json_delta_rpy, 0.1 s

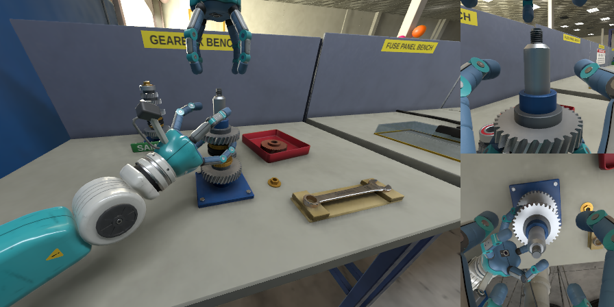R 469 -171 273, 0 0 -100, -90 -43 0, 94, tips 0 -54 123, 53 0 124, 0 53 123, -53 0 124. L 448 -150 165, 40 -87 28, -74 -12 67, 89, tips 0 52 123, 51 0 123, 0 -51 123, -50 0 124. Base. Camera 158 -41 263, 79 -40 -46, -45 -89 0

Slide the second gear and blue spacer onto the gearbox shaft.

{"right": {"position": {"x": 16.5, "y": -9.2, "z": -3.1}, "grip": 0.75}, "left": {"position": {"x": 0.4, "y": -0.2, "z": -3.5}, "rotation": {"roll": 0.2, "pitch": 0.0, "yaw": 0.0}, "grip": 0.69}}
